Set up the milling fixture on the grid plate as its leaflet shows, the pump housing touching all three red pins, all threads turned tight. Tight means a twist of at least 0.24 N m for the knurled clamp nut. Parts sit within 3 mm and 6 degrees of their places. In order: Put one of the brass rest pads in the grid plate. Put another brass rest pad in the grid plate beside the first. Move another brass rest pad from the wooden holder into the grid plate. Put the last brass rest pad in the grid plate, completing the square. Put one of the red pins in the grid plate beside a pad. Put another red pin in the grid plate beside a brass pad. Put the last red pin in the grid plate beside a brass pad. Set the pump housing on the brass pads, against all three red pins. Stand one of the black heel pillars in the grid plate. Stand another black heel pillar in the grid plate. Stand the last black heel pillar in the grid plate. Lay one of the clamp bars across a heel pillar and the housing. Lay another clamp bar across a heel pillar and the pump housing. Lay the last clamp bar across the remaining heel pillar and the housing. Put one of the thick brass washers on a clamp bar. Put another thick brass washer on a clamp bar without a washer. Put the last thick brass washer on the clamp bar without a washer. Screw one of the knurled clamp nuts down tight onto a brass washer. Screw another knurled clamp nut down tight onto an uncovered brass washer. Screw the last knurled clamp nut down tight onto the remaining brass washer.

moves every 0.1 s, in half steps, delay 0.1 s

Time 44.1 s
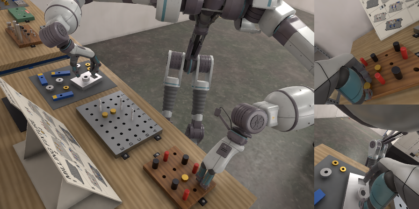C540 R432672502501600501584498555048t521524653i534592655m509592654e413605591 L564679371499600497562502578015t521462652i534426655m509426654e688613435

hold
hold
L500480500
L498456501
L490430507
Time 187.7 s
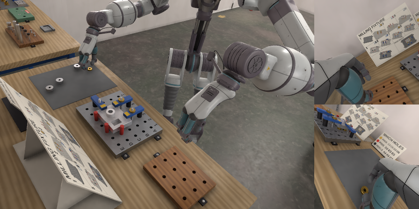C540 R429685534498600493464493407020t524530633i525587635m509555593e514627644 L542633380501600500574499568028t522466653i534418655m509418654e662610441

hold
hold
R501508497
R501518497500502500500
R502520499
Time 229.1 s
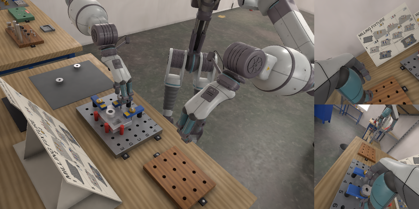C540 R480664454501600498551498414049t520523653i534593654m509591655e405597573 L542633380501600500574499568028t522466653i534418655m509418654e662609441

hold
Rt500501500
hold
R500500500500496500500
R501500502501472502500
R499500503501444502500
R497500499500432500500
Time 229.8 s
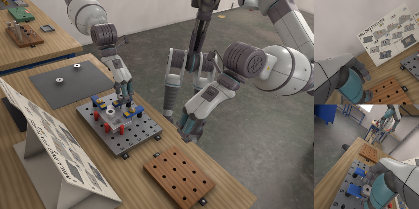C540 R480664455501600498554498416044t521526653i534591655m509590655e404593571 L542633380501600500574499568028t522466653i534418655m509418654e662609441

R498500496501438497500
R498500496502446499500
R499500498502450499500
R500498500502452499500i500498500m500499500
R499498498502466499500t500504500i500494500m500495500
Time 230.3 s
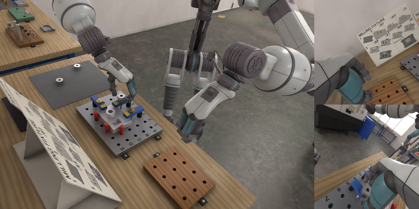C540 R480664455501600499592498461044t521526653i534591655m509590655e397572551 L542633380501600500573499568028t522466653i534418655m509418654e662609441

Ri500494500m500495500
Rt500504500i500494500m500495500
R499500503500500500500t500504500i500494500m500495500
R498500501t500504500i500494500m500495500
Rt500504500i500493500m500495500
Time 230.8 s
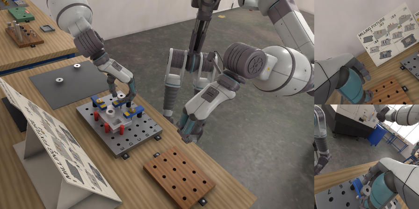C540 R480663454502600499597498475032t521530653i534583655m509584655e396562541 L542633380501600500574499568028t522466653i534418655m509418654e662609441

Rt500504500i500498500m500499500
Rt500504500
Rt500507498i499494498m500495498
R498500501t501519495i498487496m499489496
Rt503529490i497482494m499484493
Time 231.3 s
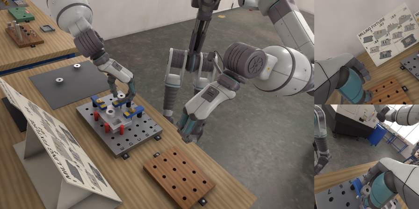C540 R480663454502600499597498475026t522534653i534579655m509582655e396561541 L542633380501600500574499568028t522466653i534418655m509418654e662609441

Rt503529490i497482494m499484493
Rt503530490i497482494m499484494
hold
hold
hold
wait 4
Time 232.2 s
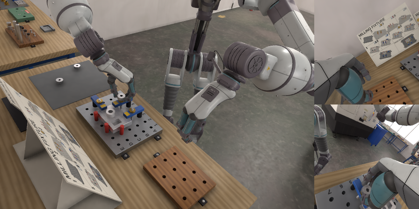C540 R480663455502600499597498475023t521536653i534577655m508580655e396562541 L542633380501600500574499568028t522466653i534418655m509418654e662609441

R499500498500512500500
R500500500500528500500
R498500501500540500500
R498500501498544501500
R499500498498544501500
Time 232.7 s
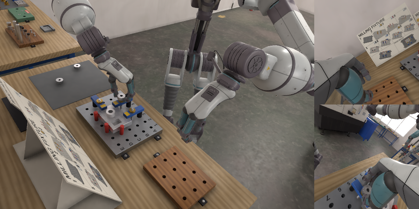C540 R480664455502600500590498456022t517536653i534576655m509582655e397574552 L542632381501600500574499568028t522466653i534418655m509418654e662609441

R498500496500544500500t510529490m499482493
R498500496500544500500
R498500496498544501500t514530490i497486495m499481492
R496500495498546501500e520548546
R495500494498546501500
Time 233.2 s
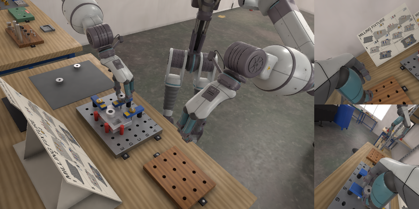C540 R481664455501600499567498425021t518536653i534572654m509583655e401587566 L542632381501600500574499568028t522466653i534418655m509418654e662609441

R495498494498534501500
Ri496490496m499478491
Ri497490496m498476490
hold
R489498492t503525491i498491497m499478492
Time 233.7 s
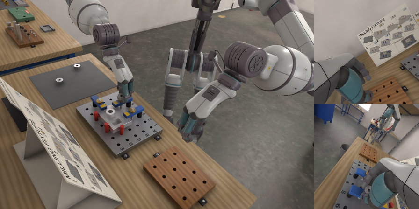C540 R482664456501600498552498415017t524539652i534570653m509583655e405595572 L543632380501600500573499568028t522466653i534418655m509418654e662610441

Rt501511497i499496499m500490497
Rt500499500i499500500m501500500
Ri499501500m500501500
hold
Rt500500499i499501499m500500499
Rt500498500i499502499m500501499
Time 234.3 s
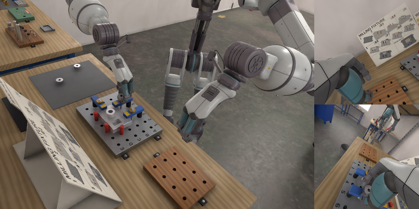C540 R481664456501600498552498415021t524537653i535572654m509586656e405595572 L542632381501600500574499568028t522466653i534418655m509418654e662610441

Rt499494500i500507500m500504499
Rt498489501i499514500m500507499
Rt497487500i498517499
Rt498493501i498516500m500502500
Rt499499500i499505500m500499500
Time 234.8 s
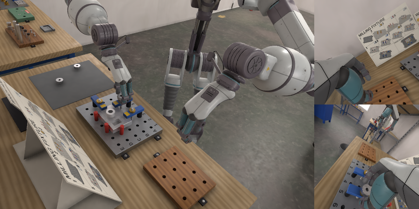C540 R480664454501600498551498414046t522525653i534590654m509593655e405595572 L542633380501600500574499568028t522466653i534418655m509418654e662610441

Ri500498501m500498500
Ri500495501
hold
hold
hold
R498476501500498500500i500501500
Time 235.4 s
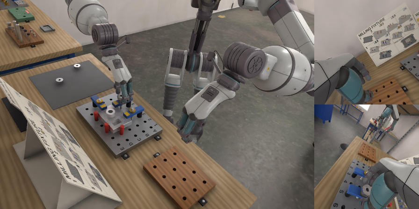C540 R480664454501600498551498414044t521525653i533590655m509591655e405595572 L542633380501600500574499568028t522466653i534418655m509418654e662610441

R490454507500496500500
R459454522500494500500
R428472539502492499500
R409492551502488499500
R401506552500486500500
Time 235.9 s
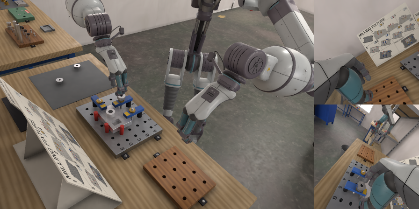C540 R472655459501600498555498417045t521526653i533591655m509591655e408595583 L542633380501600500574499568028t522466653i534418655m509418654e662610441

R399516553501486502500e554542583
R401520552503486501500e552546566
R403520552503484501500e537522553
R403520552503484501500e523502538
R401520552503484501500e527520529
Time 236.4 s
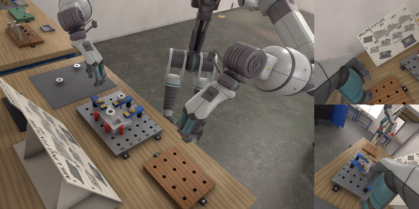C540 R449658472502600498565497424045t521526653i533591655m509591655e420602604 L542633380501600500574499568028t522466653i534418655m509418654e662610441

R399522553503484501500e530534521
R401522552501484502500e520520513
R402520550501486502500
R403524552503486501500
R405530551504486503500
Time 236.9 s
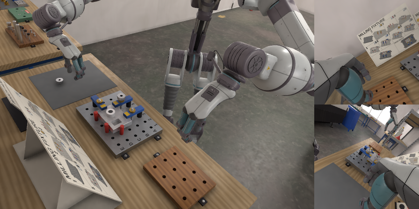C540 R421663488502600497576497435045t521526653i533591655m509591655e427607610 L542632380501600500574499568028t522466653i534418655m509418654e662609441

R417538545504486503500
R432544535503488501500
R458546523503490501500
R481544511e492500488
R493528503e495498494
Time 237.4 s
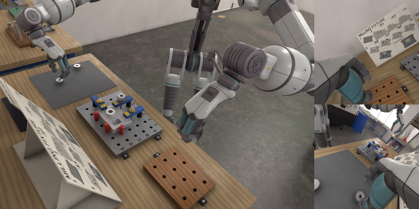C540 R402673498503600498583497444045t521526653i533591655m509591655e426608608 L542633380501600500574499568028t522466653i534418655m509418654e662610441

R498510501501498502500
hold
hold
R501512497
R503526496501502502500
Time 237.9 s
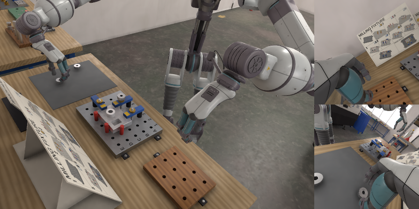C540 R401677499502600499584498446045t521526653i533591655m509591655e425607607 L542633380501600500574499568028t522466653i534418655m509418654e662609441

R501528497
R499522498
R500516500
R501512502
hold
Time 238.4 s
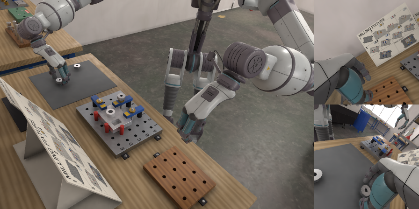C540 R401683498501600499583499445045t521526653i533591655m509591655e425609606 L542633380501600500574499568028t522466653i534418655m509418654e662609441

hold
Rt500501500i500497500m500498500
Rt500504500i500494500m500495500
Rm500495500
Rt500504500i500494500m500495500
Rt500503500i500494500m500495500
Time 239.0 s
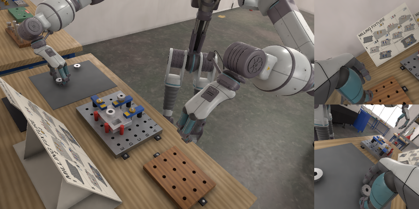C540 R401683498501600499583499445037t522528653i533586655m509587655e425610606 L542633380501600500574499568028t522466653i534418655m509418654e662609441

Rt500503500i500494500m500495500
Rt500503500i500494500m500495500
Rt500504501i500499500m500494500
Rt500499500m500494499
Rt500503499i500496499m499498499
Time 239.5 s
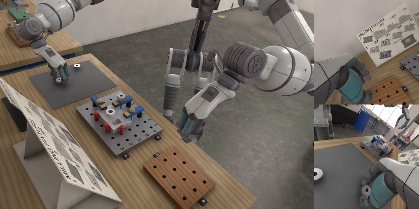C540 R401683498501600499583499445027t522532653i534579655m509580655e425610606 L542633380501600500574499568028t522466653i534418655m509418654e662609441

Rt500510497i499493498m499496498
Rm499498498
Rt501511498m500497499
Ri499494499m500496499
Rt502511498m500495499
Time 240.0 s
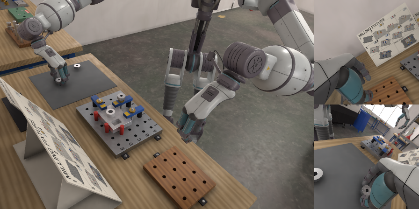C540 R401683498501600499583499445025t521533653i533578655m509579654e425610606 L542633380501600500574499568028t522466653i534418655m509418654e662609441

Rm500495498
Ri499493498
R500496500t501512498m500495498
R504478498500496500500t501512497
R512458492500494500500t501513497
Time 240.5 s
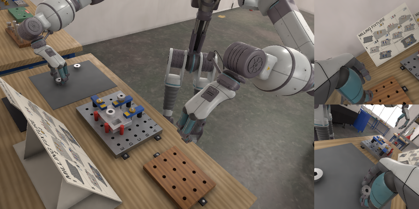C540 R401683498501600499583499445025t521533653i533578655m509578654e425610606 L542633380501600500574499568028t522466653i534418655m509418654e662609441

R536446478500490500500i499493498e484476494
R559446462502486499500t501514497i499492498m500494498
R578454451502482499500t502516496i499491497
R587462445499482498500m500493497
R588470444499482498500
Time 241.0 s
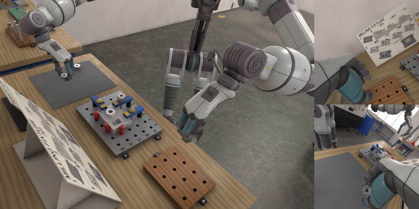C540 R410672493501600500588499453024t521533653i534577655m509578654e421605603 L542633381501600500573499568028t522466653i534418655m509418654e662610441

R588474444499480498500e467486451
R590474443499478498500e461478443
R590474443499478498500
R591474445499478498500
R591476445499478498500
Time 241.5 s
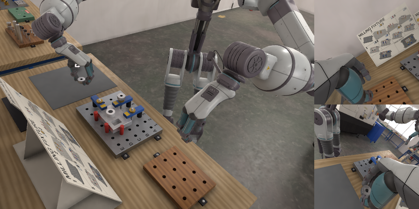C540 R434664477501600500595499470024t521533653i534577655m509578654e412601589 L542632380501600500574499568028t522466653i534418655m509418654e662609441

R590474443499478498500e457456407
R587474442499478498500e455438397
R581476447499480498500e460432399
R573480453499482498500e466420399
R562480459498484496500e473404402
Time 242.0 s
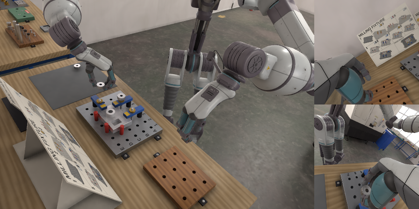C540 R460657461500600501600500492024t521533653i534577655m509578654e400587563 L542633380501600500573499568028t522466653i534418655m509418654e662610441

R547484468496488497500e482402417
R534492479499492498500
R529492482499494498500e499378420
R527492478499494498500e509404422
R532494478499494498500e513426427
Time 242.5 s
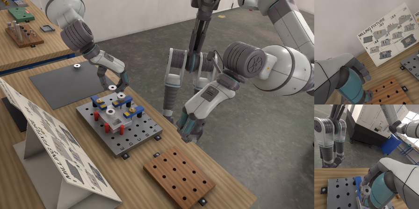C540 R472653453500600500600500503024t521533653i534577655m509578654e396555537 L542632380501600500574499568028t522466653i534418655m509418654e662609441

R544492467497490499500
R562494459497486499500
R571502454499484498500
R568516456499486498500
R554530465499486498500e541486402
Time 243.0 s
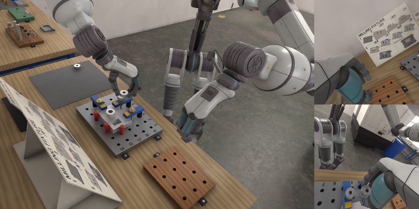C540 R486652444501600500599499513024t521533653i534577655m509578654e403536510 L542633380501600500574499568028t522466653i534418655m509418654e662609441

R529538482499488498500e532496429
R510532493499492498500e518506460
R500518500
R498504501497498499500
hold
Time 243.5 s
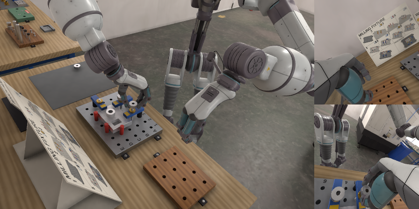C540 R494660439501600500597499522024t521533653i534577655m509578654e410535493 L542633380501600500574499568028t522466653i534418655m509418654e662610441

hold
R499502498501500502500
R499506498
R499506498501502502500
R500506500
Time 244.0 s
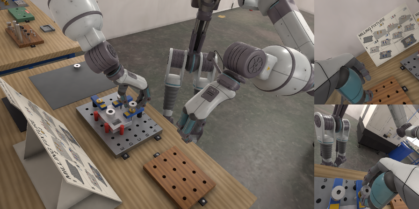C540 R494660439501600500597499523024t521533653i534577655m509578654e411535493 L542633380501600500573499568028t522466653i534418655m509418654e662609441

R500506500
R500506500t503517496m499494498
R500504500
hold
hold
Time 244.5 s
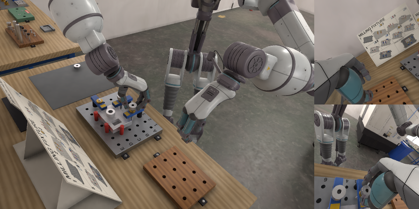C540 R494662439500600500598500522024t521533653i534577655m509578654e411536492 L542633380501600500574499568028t522466653i534418655m509418654e662609441

R500502500499546498500
R500502500499590498500e479474557
R501502502498596496500e500444531
R501502502499582498500
R504502500499572498500t502512497i499493498m500496498
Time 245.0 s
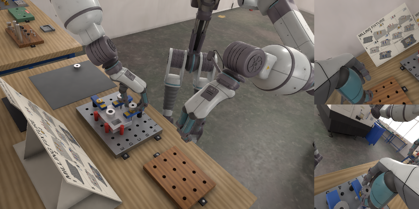C540 R494662439502600499594498466024t521534653i534577655m509578654e409529498 L542632381501600500574499568028t522466653i534418655m509418654e662609441

R507502497496544495500t501504499i500498499m500498499
R513500494494516492500t501500500i500501500m500501500
R525500501495504494500t501502500i500503501
R538502506t502504500m500503501
R548504499t502506499i500503500
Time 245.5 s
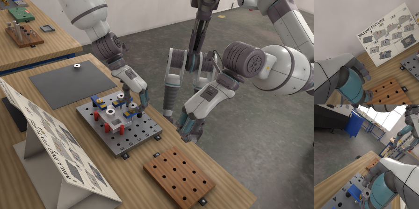C540 R497662439505600496582494442033t520524654i534578655m509579654e414521495 L541632381501600500574499568028t522466653i534418655m509418654e662609441

R548502484t501506499i500504500m500504500
R534500470t498504498i500509500m500508500
R517500461t496501498i500510500m500510500
R494500461t494498499
R478500464t492497500
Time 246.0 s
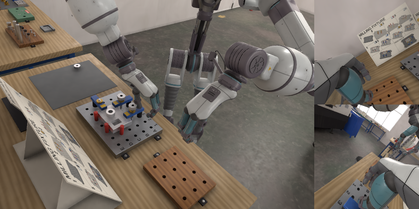C540 R506662435505600496581494442039t527527653i534586655m509587654e421519483 L543632380501600500573499568028t522466653i534418655m509418654e662609441

R464502475t489493501
R455506491t489488501
R457508512499498498500t492483502
R466506530t498482502
R483502539t502487501
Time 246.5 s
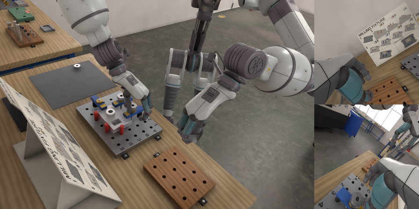C540 R497662431505600496582493443045t514525652i534590655m509590654e415523490 L542633380501600500574499568028t522466653i534418655m509418654e662609441

R503498539t504493501
R522500532t505504500
R532502520t504508500
R536502505t503509500
R536500487t502510500
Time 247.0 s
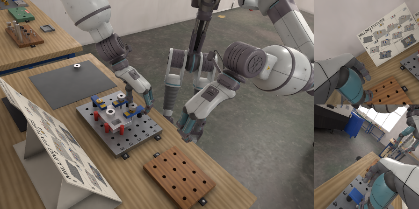C540 R500663439506600496582493443053t520517653i534590655m509590654e415521492 L542633380501600500573499568028t522466653i534418655m509418654e662609441

R529498473t501512499
R517500461t497513499
R499500456t494511499
R480500459t492507499
R465502475t491500500
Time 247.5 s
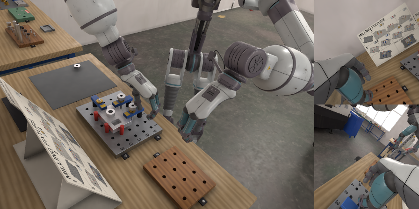C540 R505662432505600496581493442036t526533653i534590655m509590654e421519483 L543632380501600500573499568028t522466653i534418655m509418654e662609441

R456504492t492495500
R459504511t495491501
R468504526t498487502
R484502536t502486502
R500502542t506488502
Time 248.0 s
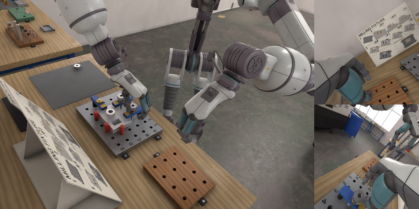C540 R496663432506600495582493443039t513531652i534590655m509590654e414524493 L542633380501600500574499568028t522466653i534418655m509418654e662609441

R520500537t509493501
R534500524t510498501
R539500508t509503500
R539500490t506507500e531490454
R529500473t503508500e521500465
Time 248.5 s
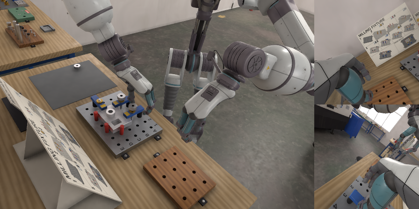C540 R502663439506600495582493443052t524517654i534590655m509590654e417520489 L542632381501600500574499568028t522466653i534418655m509418654e662609441

R515500462t499510499e513506476
R495498458t496508499e498512496
R480500463t493506499
R465500475
R457504490t489495501
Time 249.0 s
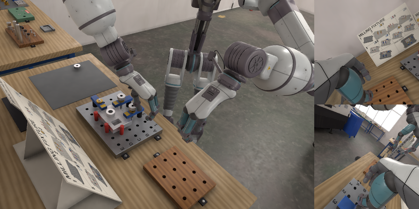C540 R503662430505600495581493442035t528534652i534590655m509590654e420520484 L543632380501600500573499568028t522466653i534418655m509418654e662609441

R458506509t491490501
R464506526t494485502
R480504541t499484502
R499502545t504487502
R520500537t507493501
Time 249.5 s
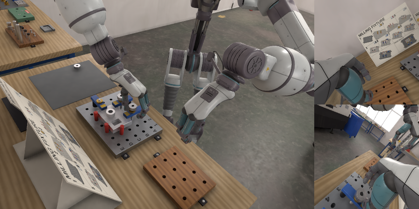C540 R495663433506600495582493443043t513526652i534590655m509590654e413524494 L542633380501600500574499568028t522466653i534418655m509418654e662610441

R534500524t508498501
R538502506t506503500
R537502489t504506500
R527500473t502508500
R516498464t499511499
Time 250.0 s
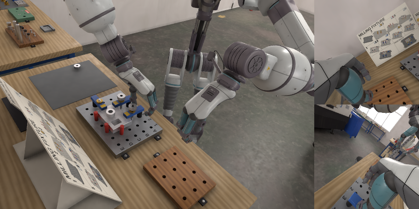C540 R503663438505600496582493443054t524515654i534590655m509590654e419519486 L542633380501600500573499568028t522466653i534418655m509418654e662610441

R498498459t495511499
R481500460t493509499
R465500470
R454504487t487498500
R456506510t490493500
